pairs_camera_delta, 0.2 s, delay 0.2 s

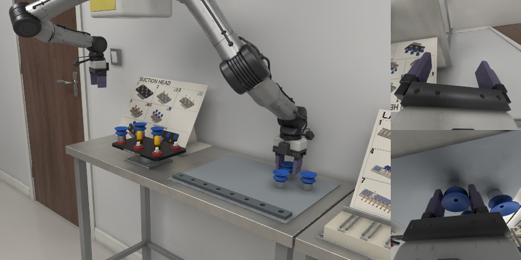R 306 124 1274, -1 96 26, 74 18 -64, 50. L -439 -212 1751, -1 97 26, -50 -23 83, 94. Base. Camera 489, 1 -97 -26

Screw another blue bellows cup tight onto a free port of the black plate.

R: position x=-57 y=-35 z=+5 rotation rx=+0.2 ry=-21.7 rz=-6.1 grip=-10 | L: position x=+0 y=+0 z=+0 | base forward=+0 left=+0 turn_left=+0.0
